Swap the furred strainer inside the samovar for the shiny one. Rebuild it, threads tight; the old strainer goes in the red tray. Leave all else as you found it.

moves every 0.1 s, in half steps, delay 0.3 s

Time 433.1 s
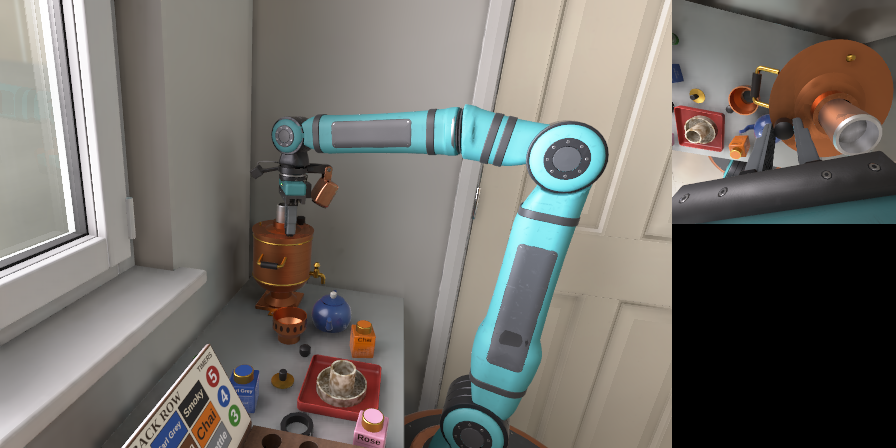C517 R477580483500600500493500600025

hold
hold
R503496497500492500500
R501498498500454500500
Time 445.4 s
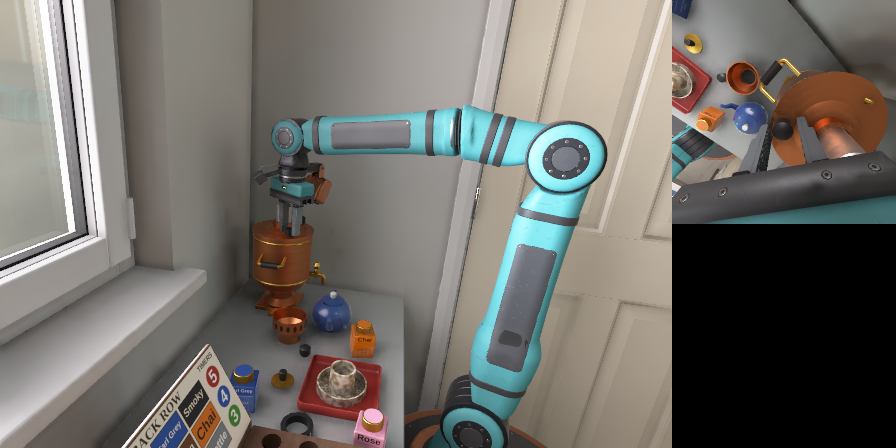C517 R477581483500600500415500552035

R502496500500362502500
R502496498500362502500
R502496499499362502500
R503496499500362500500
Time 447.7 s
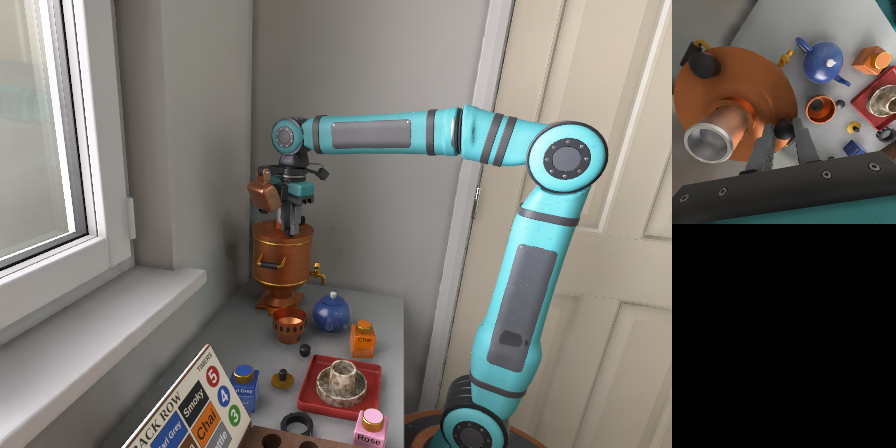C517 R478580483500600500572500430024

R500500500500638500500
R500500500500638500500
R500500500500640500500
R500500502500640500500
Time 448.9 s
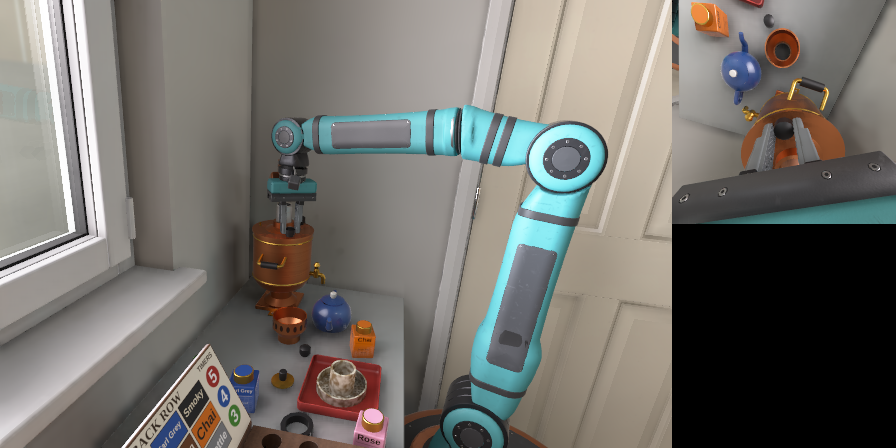C517 R478581483500600499401500483024

R501502502502640499500
R501502502500640500500
R501502501500640500500
R502502501500640500500
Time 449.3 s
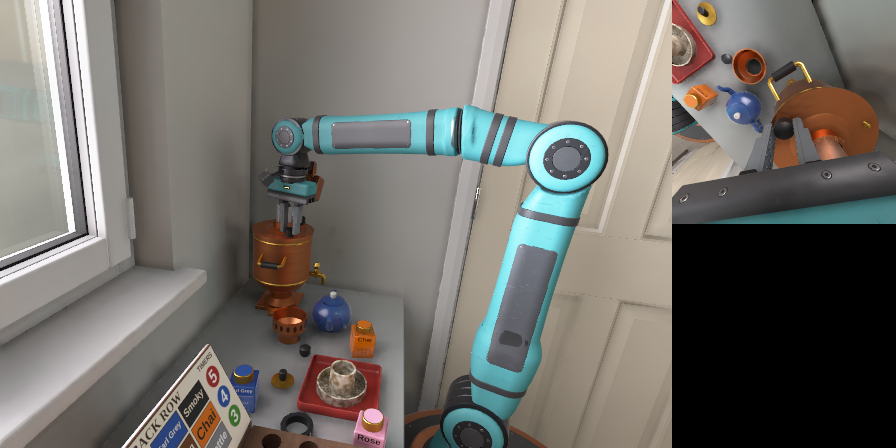C517 R478581483500600500421500562024

R502502501500632500500
R502502500500594500500
R502502502500550500510
hold
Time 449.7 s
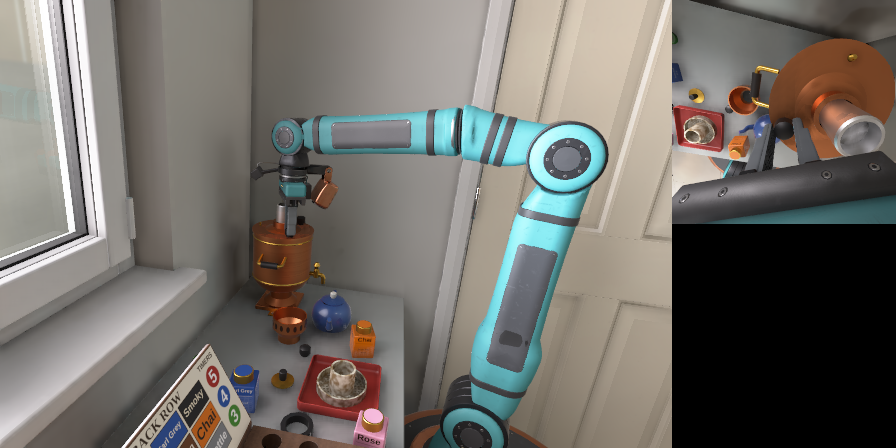C517 R478581483500600500493500600024

hold
hold
R501496498500492500500
R501496498500454500500
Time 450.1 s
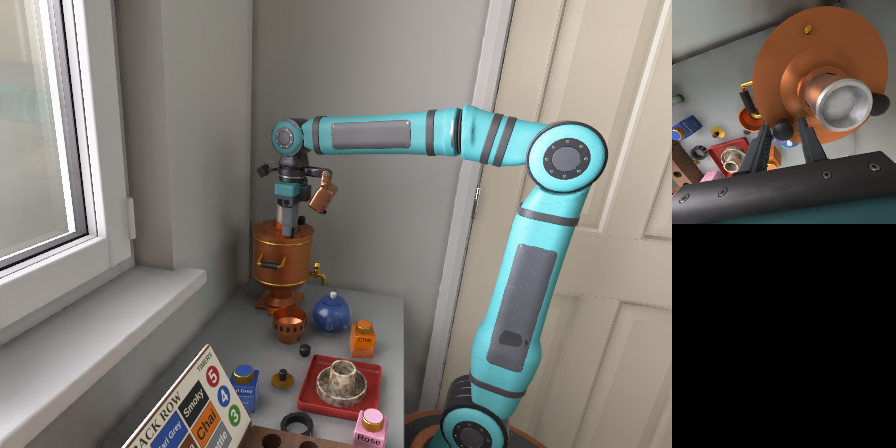C517 R477581484500600500524500597034

R501498498500410500500
R502498500500378500500
R502498500500364500500
R502496500500362500500
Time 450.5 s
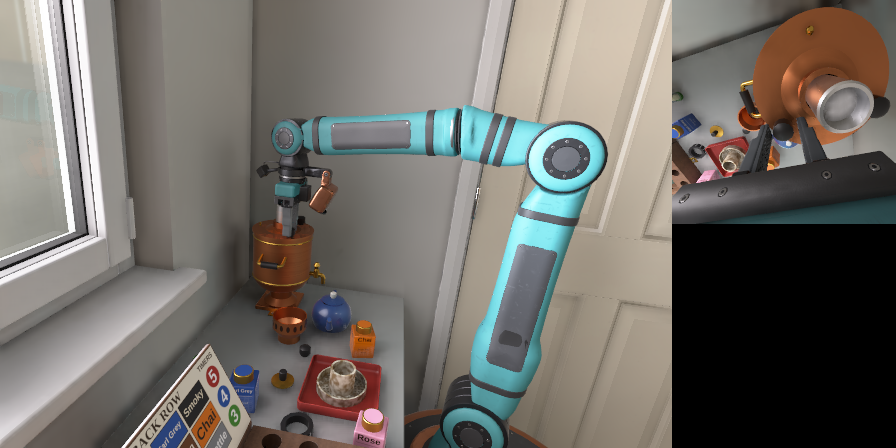C517 R477581483500600500501500600034

R503496499500362500500
R501498498500362500500
R501498499500362500500
R502498499501362502500
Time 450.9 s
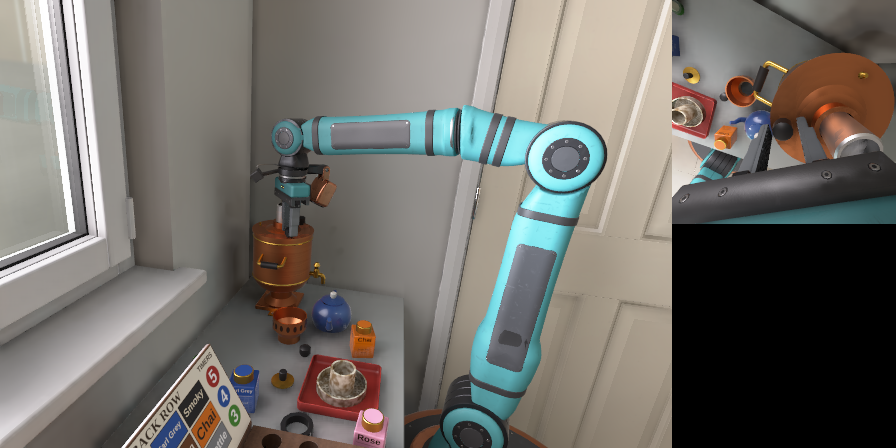C517 R477581483500600500427500569034

R502496499501362502500
R502496500500362502500
R502498500500362500500
R502498499500362500500
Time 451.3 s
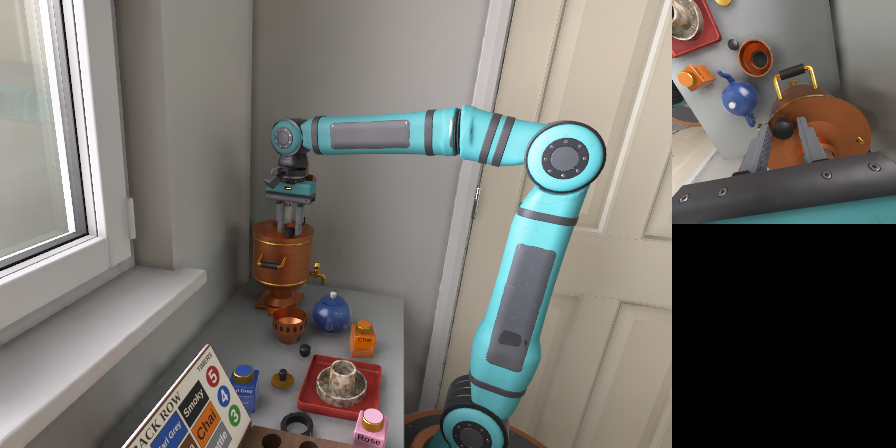C517 R477581483500600500400500503034

R503498499500362500500
R503496500500362500500
R502496499500362500500
R502498499500362500500
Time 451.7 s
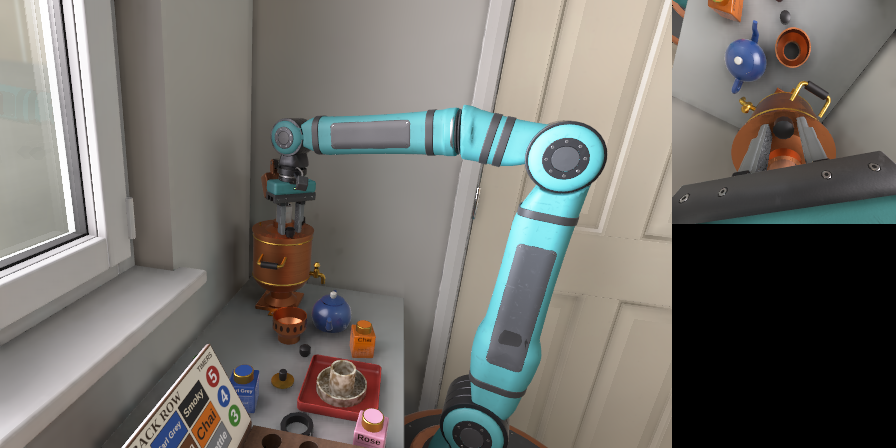C517 R477581483500600500431500427034

R502498500500362500500
R502498500498362500500
R502496500498370500500
R503498499500408500500
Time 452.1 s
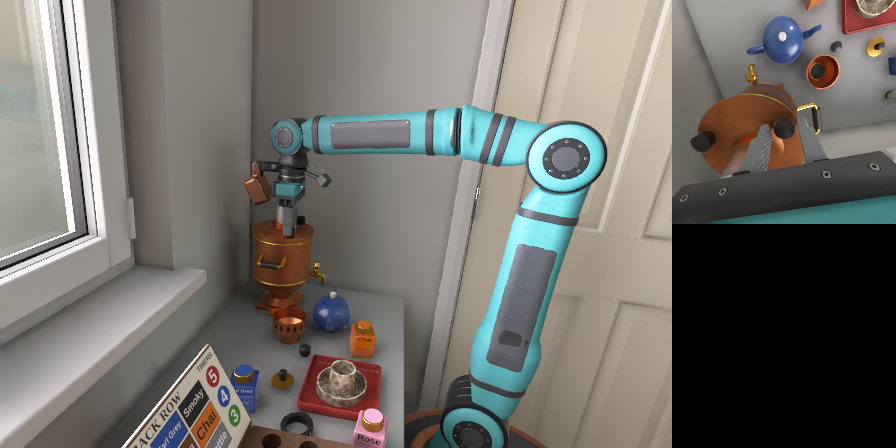C517 R477581483500600500508500400034

R503498499500452500500
R501498499
R500498500500498500465
hold
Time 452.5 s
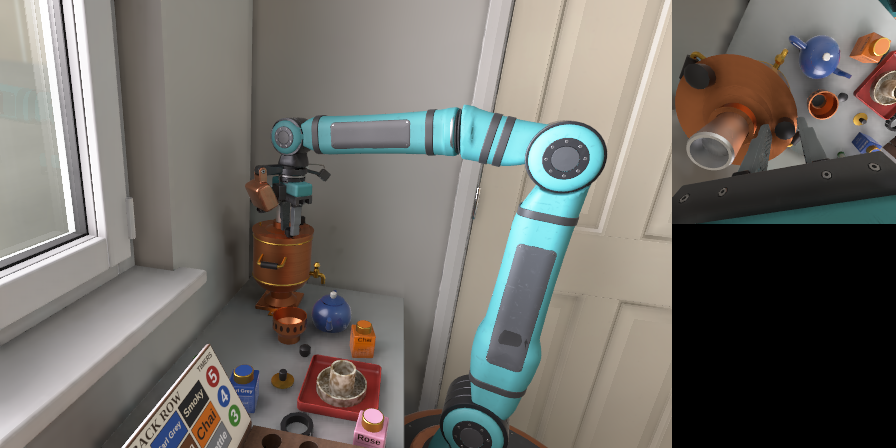C517 R477581483500600500569500428034

hold
hold
hold
hold
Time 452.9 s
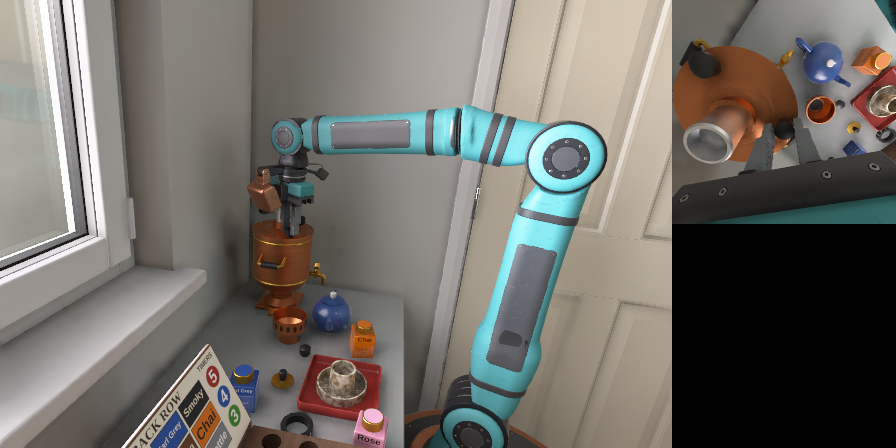C517 R478581483501600500572500430025

R501500501499546501500
R501500501500594500500
R501500501500628500500
R502500501500636500500
R500500500502638501500
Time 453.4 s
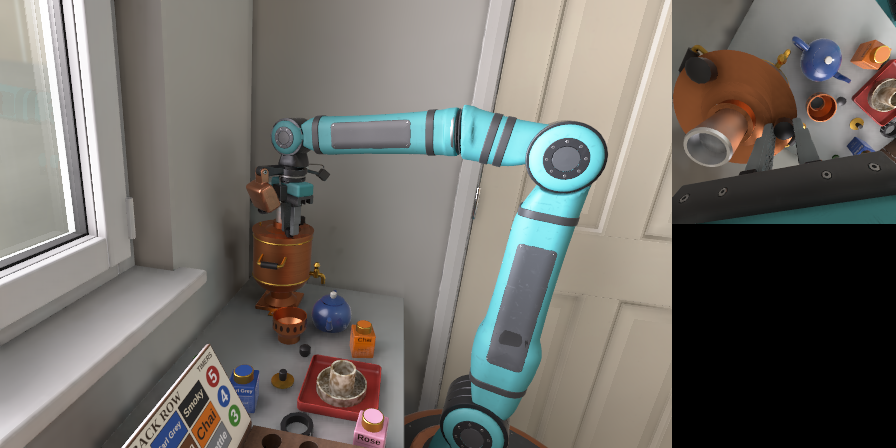C517 R478581483500600500554500416024

R500500500502640500500
R500500502500640500500
R500500502500640500500
R501500502502640499500
